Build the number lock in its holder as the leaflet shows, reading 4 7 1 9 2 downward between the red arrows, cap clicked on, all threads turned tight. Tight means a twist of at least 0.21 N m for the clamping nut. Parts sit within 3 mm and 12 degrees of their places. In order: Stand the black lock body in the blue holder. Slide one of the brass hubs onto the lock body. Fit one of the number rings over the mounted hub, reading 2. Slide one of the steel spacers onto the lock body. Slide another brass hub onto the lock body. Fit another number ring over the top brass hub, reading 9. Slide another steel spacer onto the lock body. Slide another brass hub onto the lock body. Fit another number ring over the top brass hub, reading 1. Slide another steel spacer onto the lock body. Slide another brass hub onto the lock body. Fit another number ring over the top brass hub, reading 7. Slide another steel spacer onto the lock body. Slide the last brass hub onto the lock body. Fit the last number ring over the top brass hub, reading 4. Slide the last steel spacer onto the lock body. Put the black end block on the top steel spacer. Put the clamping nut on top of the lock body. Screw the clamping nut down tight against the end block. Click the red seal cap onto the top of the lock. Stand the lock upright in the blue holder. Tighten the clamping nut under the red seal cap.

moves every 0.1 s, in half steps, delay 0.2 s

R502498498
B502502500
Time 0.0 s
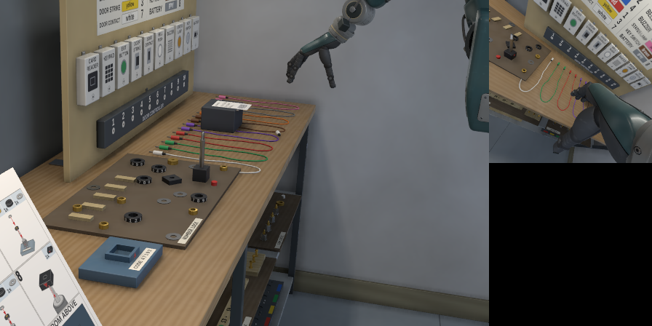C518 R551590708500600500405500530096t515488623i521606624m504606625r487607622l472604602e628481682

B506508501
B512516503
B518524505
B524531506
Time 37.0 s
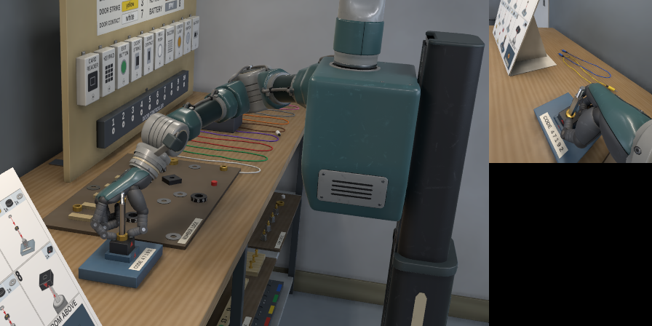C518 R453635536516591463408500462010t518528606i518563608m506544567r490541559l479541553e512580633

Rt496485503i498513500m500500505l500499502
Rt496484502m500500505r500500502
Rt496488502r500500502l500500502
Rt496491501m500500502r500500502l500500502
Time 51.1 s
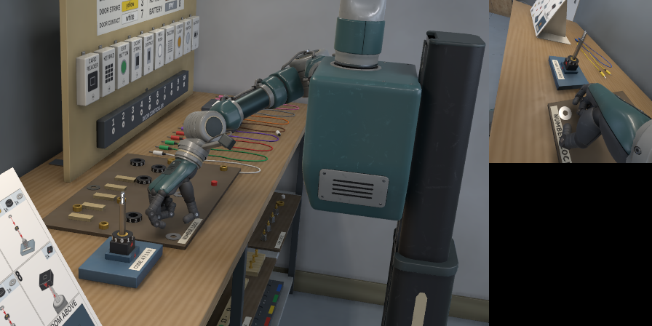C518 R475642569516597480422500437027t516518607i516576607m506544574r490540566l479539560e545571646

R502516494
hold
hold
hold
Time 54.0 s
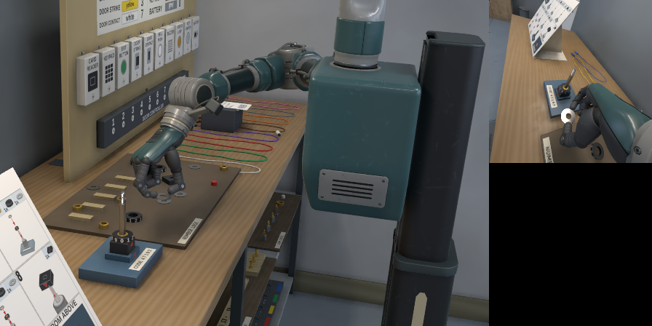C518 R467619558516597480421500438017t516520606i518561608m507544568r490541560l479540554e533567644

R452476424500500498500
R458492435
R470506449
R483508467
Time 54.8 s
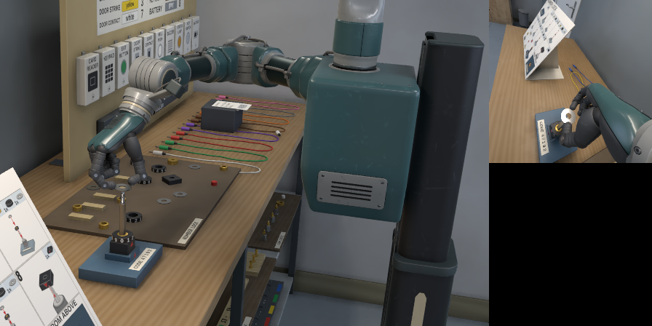C518 R452609536517596479421500438017t517520606i518561608m507544568r490541560l479540554e506564632

R502510500
R502520502
R502528502
R502530498
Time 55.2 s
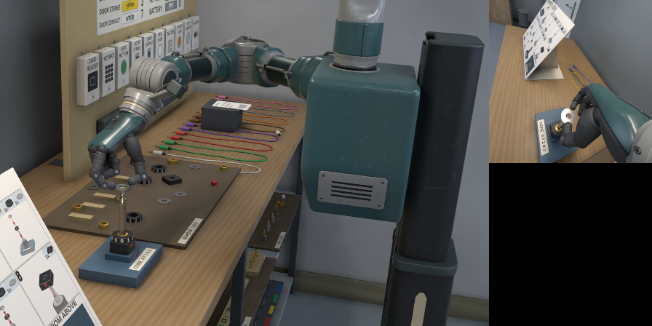C518 R452610536516596479421500438017t517520606i518561608m507544568r490541560l479540554e506564632

R502530498
R502534498
R502546498
R502558498
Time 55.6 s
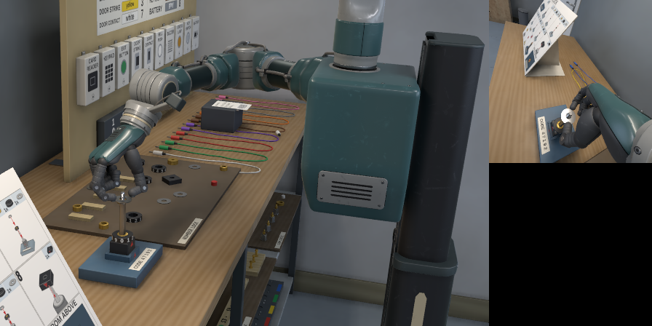C518 R452616537516596479421500438017t517520606i518561608m507544568r490541560l479540554e506567632

R502556496e502522498
R502548498e502516498
R502534496
R502524498
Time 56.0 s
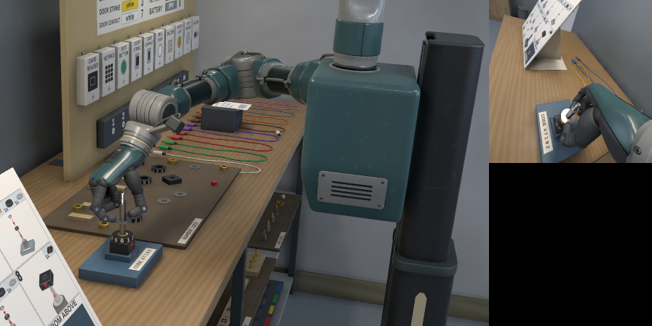C518 R452627537517596479421500438017t517520606i518561608m507544568r490541560l479540554e507572632

hold
hold
hold
Ri500499500
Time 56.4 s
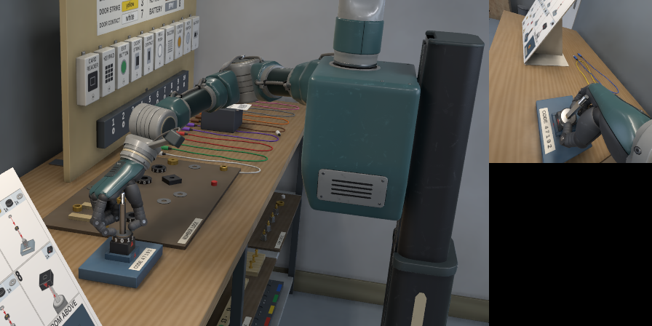C518 R453632537517596479421500438017t517520606i518561608m507544568r490541560l479540554e507574631

Rt501500500i500499500
Rt500499500i500501500
Rt499498500i500502499
Rt499497500i500504500
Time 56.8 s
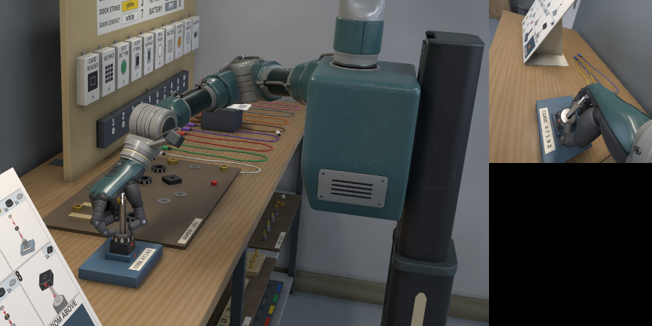C518 R452632537516596479421500438017t517521606i518561608m507544568r490541560l479540554e507574631

Ri499510500m500500503r500500502l500500502
Rt500499500m500500504
Rm500500504
R500498498t501502500m500500503r500500502l500500502
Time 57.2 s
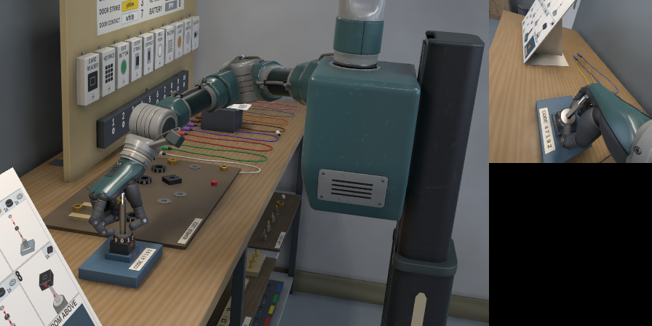C518 R452632537516596479421500438022t516518606i518566608m507544569r490541560l478540555e507574631

R500496498t501503500
R502484496500502502500t500504500r500500502l500500502
R502464496500504500500m500500501r500500502
R502438498500512500500
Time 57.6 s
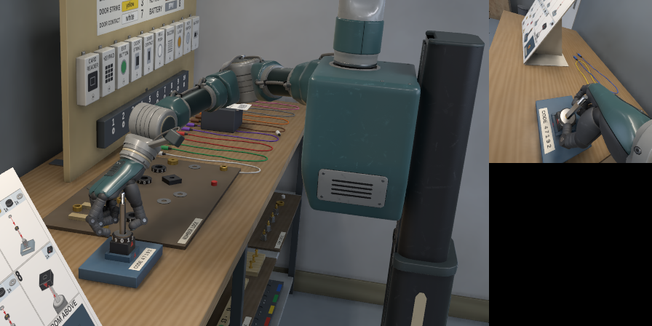C518 R452632537516596479421500438023t517519606i517572608m507544573r490541563l478540557e507574631

R502412498500522498500r500500502l501499501
R508406512498530498500r500499501
R515418534496534498500
R526450563496536498500e571472542
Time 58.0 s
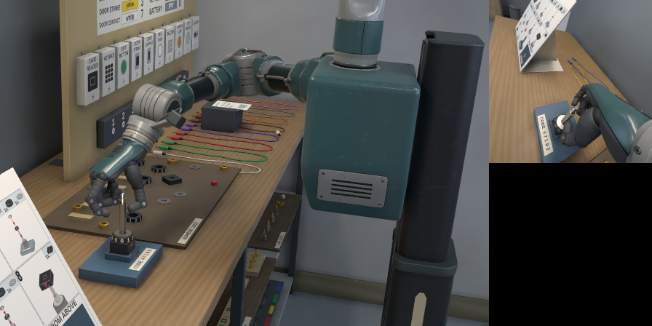C518 R452617537514596477415500448021t516522606i517572608m506544574r490541565l479540559e508567633

R533484585498534498500e595486547
R539506599498532498500e617498548
R541514603496530498500e629498542
R541516605496530498500
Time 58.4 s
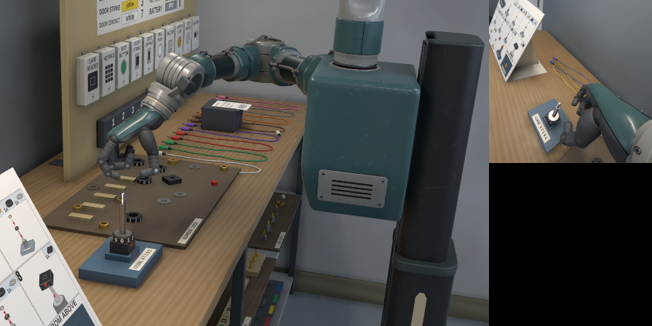C518 R456608549509596473405499468021t516522606i517572608m506544574r491540566l479539559e520564640

R539514603498532498500
R539512603498532500500
R541514603498532500500
R541512605498532500500
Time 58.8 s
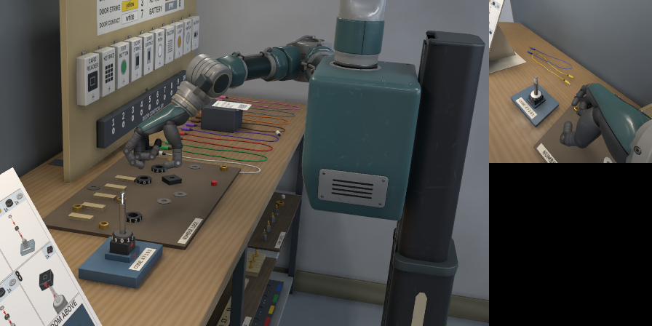C518 R465612574502595469400500494021t516522606i517572608m506544574r491540566l479539559e553563647

R539514605498532500500
R537516603496532500500
R539518603496532500500e591486473
R539520601498532502500e585490471
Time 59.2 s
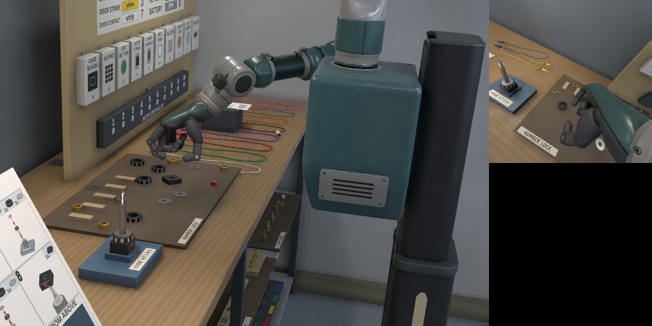C518 R472614593495594467401500514021t516522606i517572608m506544574r491540566l479539559e572560645

R537522599498532502500
R537526599498530500500
R537528597498530500500
R537530595498530502500
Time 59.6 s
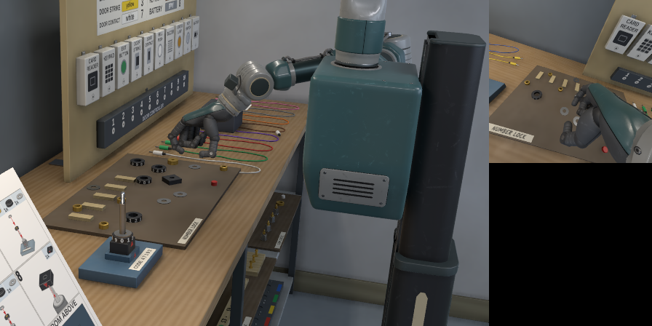C518 R481619617486593467408500538021t516522606i517572608m506544574r491540566l479539559e591557638

R535532593498532502500e529496483
R535536593498532502500e520502487
R533538591498530502500e516504491
R533540589500530500500
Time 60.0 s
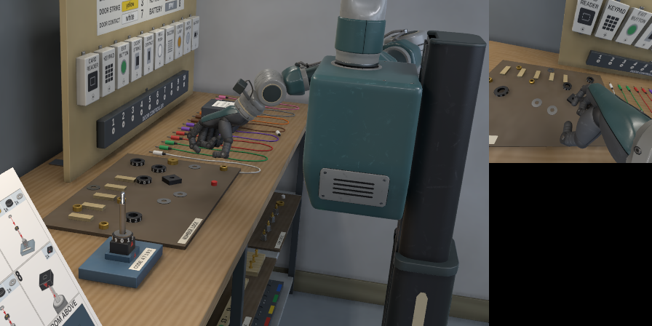C518 R488625635480593469417500555021t516522606i517572608m506544574r491540566l479539559e597555635

R533538589500530500500
R533538587498528502500
R531538585498528502500
R528534571500524502500
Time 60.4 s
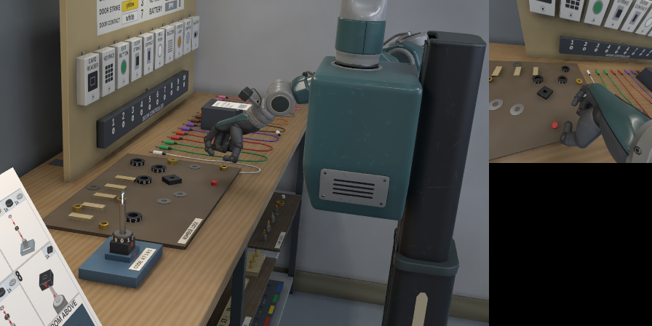C518 R495634657472592473432500574021t516522606i517572608m506544574r491540566l479539559e599555633

R520524553500520502500
R511514530500512500500
R504504512
hold
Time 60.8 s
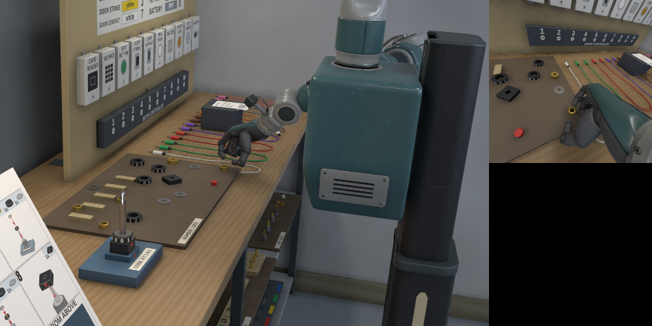C518 R500640670466591477444500583021t516522606i517572608m506544574r491540566l479539559e598557634

hold
hold
R500500496
R498502496
R492506500
